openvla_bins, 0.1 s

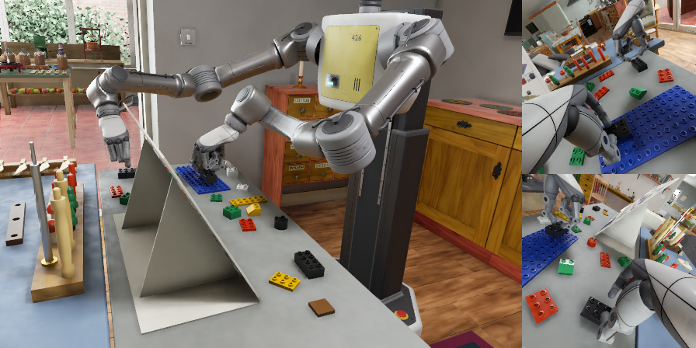R -395 -28 1147, 10 92 39, 38 32 -87, 15, tips 16 29 122, 18 72 124, 7 47 81, -11 44 71. L -150 -6 1102, -11 89 45, 88 -12 46, 6, tips 17 -34 122, 19 -65 124, 7 -49 67, -11 -47 60. Base. Camera 414, 5 -94 -33

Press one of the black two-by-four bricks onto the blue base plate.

128 128 128 128 128 128 36 128 128 128 128 128 128 128 128 128 128 128 128 128 128 128 128 129 128 0 128 130 129 128 125 129 128 128 128 128 128 128 128 128 128
